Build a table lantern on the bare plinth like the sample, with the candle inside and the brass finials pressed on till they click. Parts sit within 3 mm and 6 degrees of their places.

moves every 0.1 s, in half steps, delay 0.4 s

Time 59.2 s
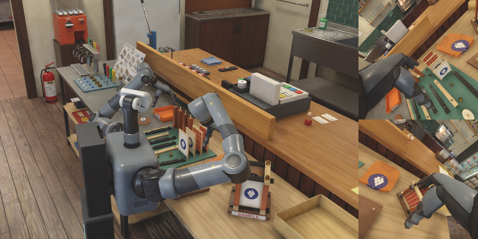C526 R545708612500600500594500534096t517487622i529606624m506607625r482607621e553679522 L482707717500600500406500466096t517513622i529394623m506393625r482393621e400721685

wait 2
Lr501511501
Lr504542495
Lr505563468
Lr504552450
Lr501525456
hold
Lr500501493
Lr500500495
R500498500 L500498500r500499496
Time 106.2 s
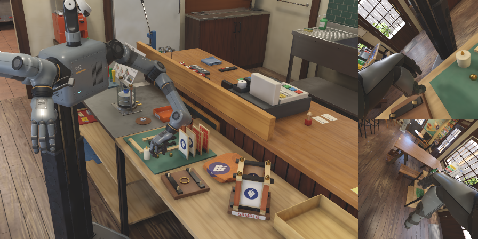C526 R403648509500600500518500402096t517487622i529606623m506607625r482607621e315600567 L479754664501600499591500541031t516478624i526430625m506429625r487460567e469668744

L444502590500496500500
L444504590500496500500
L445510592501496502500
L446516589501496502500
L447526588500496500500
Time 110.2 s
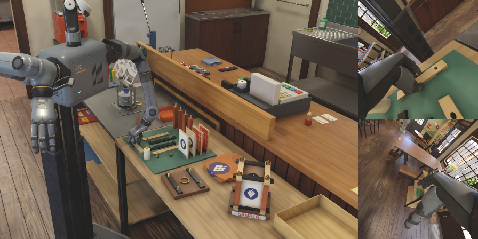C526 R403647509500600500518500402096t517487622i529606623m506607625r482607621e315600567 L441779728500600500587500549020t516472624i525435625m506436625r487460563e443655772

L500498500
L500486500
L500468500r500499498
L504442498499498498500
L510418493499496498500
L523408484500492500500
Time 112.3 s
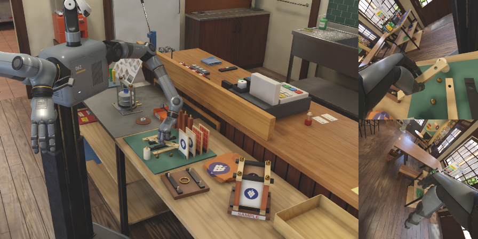C526 R403648509500600500518500402096t517487622i529606623m506607625r482607621e315600567 L486754693500600500543500590019t516472624i525436624m506436625r487458556e457652766

L550510407501466497500
L546510404501466497500
L544508403500466500500
L542508399500466500500
L538508399501466497500
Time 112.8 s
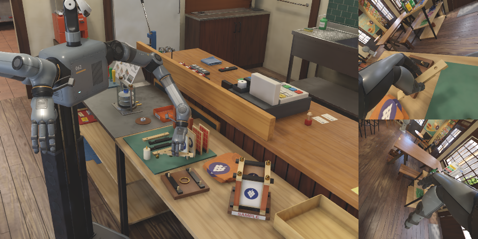C526 R403647509500600500518500402096t517487622i529606623m506607625r482607621e315600567 L502757669499600501511499599019t516472624i525436624m506436625r487458556e466662752

L534510401501468497500e533506413
L528522411500470500500
L521534425500476500500
L513538458502486499500
L505534487
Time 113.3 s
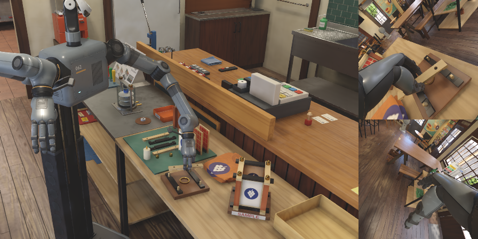C526 R403647509500600500518500402096t517487622i529606623m506607625r482607621e315600567 L514760641499600502479498598019t516472624i525436624m506436625r487458556e477667732

L501520502499498498500
L499506503
L499500503
hold
hold
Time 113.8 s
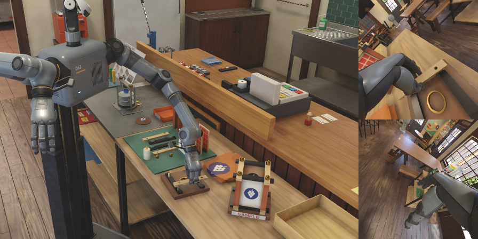C526 R403648508500600500518500402096t517487622i529606623m506607625r482607621e315600567 L519768625498600502463497593019t516472624i525436624m506436625r487458556e479672713

hold
L500500500
hold
hold
L496500493
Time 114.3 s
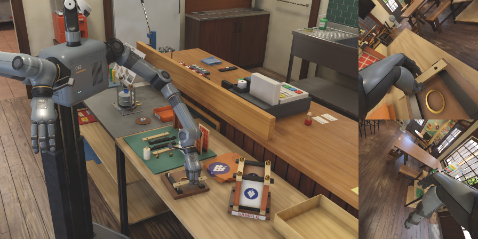C526 R403648509500600500518500402096t517487622i529606623m506607625r482607621e315600567 L518768625499600502462498593019t516472624i525436624m506436625r487458556e479672714

L494502487
L495502489
hold
L498500501
hold
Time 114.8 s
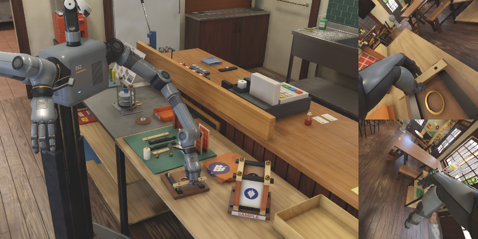C526 R403647509500600500518500402096t517487622i529606623m506607625r482607621e315600567 L518769624499600501462498593019t516472624i525436624m506436625r487458556e479672713

hold
Lt502488497r500499500
hold
hold
L500504500
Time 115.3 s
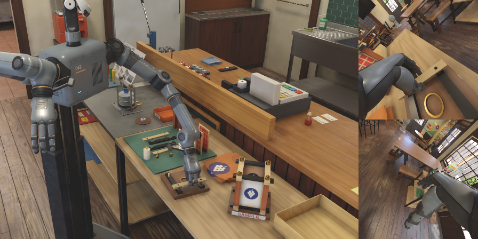C526 R403648509500600500518500402096t517487622i529606623m506607625r482607621e315600567 L517769624499600502462498593019t516472624i525436624m506436625r487458556e479672712

L498508501
L498508501
L500506500
L500504500
hold
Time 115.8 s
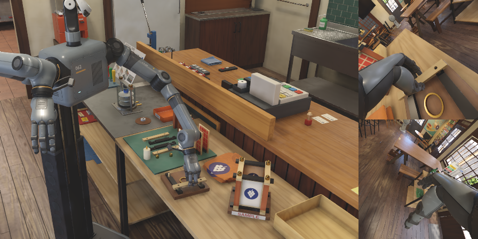C526 R403648509500600500518500402096t517487622i529606623m506607625r482607621e315600567 L517770623499600502462498593019t517472624i525435624m506436625r486457556e478673712

hold
L500500500
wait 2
L500496500
L500494500
hold
L501500502499500503500
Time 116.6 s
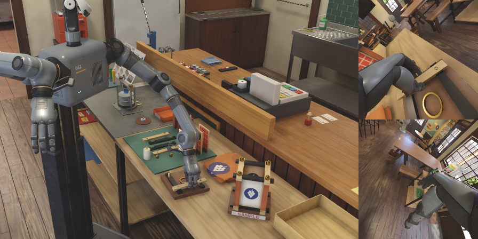C526 R403648509500600500518500402096t517487622i529606623m506607625r482607621e315600567 L517771624499600502462498593019t517472624i525435624m506436625r486457556e478674711

L501502502
L500506500499500503500
hold
hold
hold
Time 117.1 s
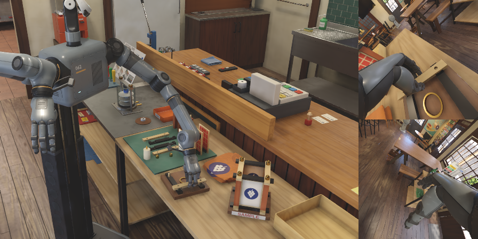C526 R403648509500600500518500402096t517487622i529606623m506607625r482607621e315600567 L517770624498600501462498593019t517472624i525435624m506436625r486457556e478674712

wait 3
L500500500501500497500
hold
L500502500
L500504500501500497500
L500506500
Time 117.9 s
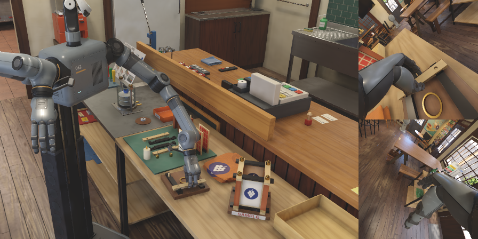C526 R403648509500600500518500402096t517487622i529606623m506607625r482607621e315600567 L517771624497600501462498593019t517472624i525435624m506436625r486457556e477675711

L500508500
L500510500
L500510500
L500510500
L498510501
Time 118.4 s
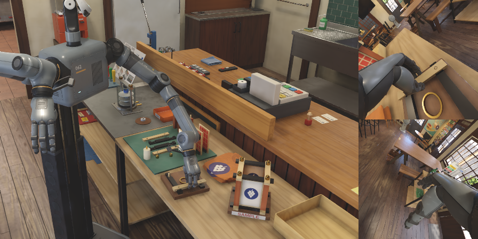C526 R403648509500600500518500402096t517487622i529606623m506607625r482607621e315600567 L517772623499600502462498593019t517472624i525435624m506436625r486457556e477675711

L500500500
L500498500
hold
hold
hold
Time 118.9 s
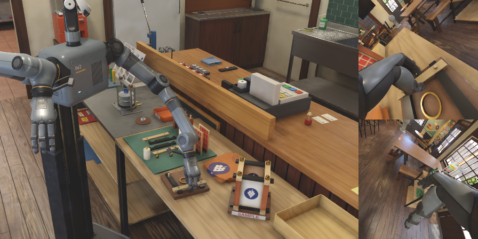C526 R402647509500600500518500402096t517487622i529606623m506607625r482607621e315600567 L518774623499600502462498593019t517472624i525436624m506436624r486457556e476677709

hold
hold
L501498502
hold
L500498500
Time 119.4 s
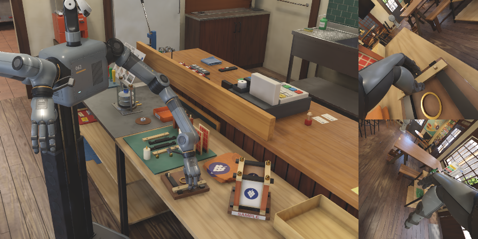C526 R403648509500600500518500402096t517487622i529606623m506607625r482607621e315600567 L517774623499600502462498593019t517472624i525436624m506436625r486457556e476676710

hold
hold
Lt500487496i500505499
L500502500500502500500
L498504501
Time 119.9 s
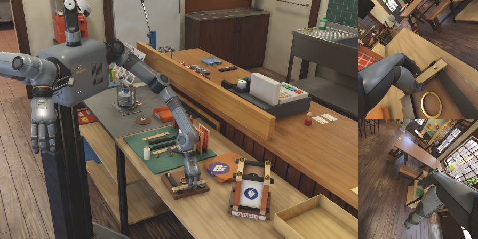C526 R403648509500600500518500402096t517487622i529606623m506607625r482607621e315600567 L518773623499600502462498593019t517472624i525436624m506436625r486457556e476676710

L498506501
L500508500
L500508500
L500498500
L500498500
